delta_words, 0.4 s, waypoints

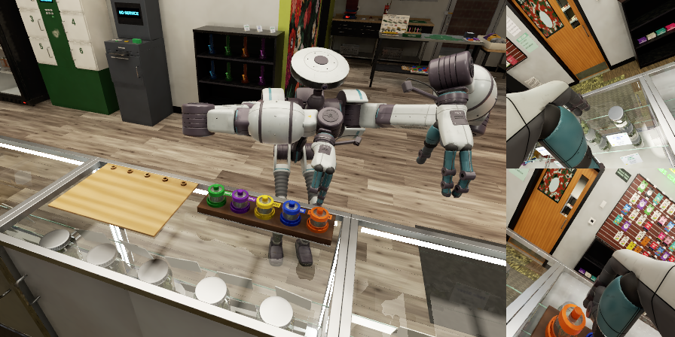R 202 551 696, -15 91 -39, -30 -42 -86, 0, tips 29 54 100, 26 59 153, 8 55 93. L 468 413 635, 0 100 0, -1 0 100, 119, tips 21 14 152, 30 -130 154, 6 -130 154. Base. Camera 678, 1 54 84, 100 -2 0

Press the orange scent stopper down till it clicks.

R right 5 down 18 near 3 tipaway 0t501501500i500500500m500500500 L left 1 near 1 tipaway 0 B500500500
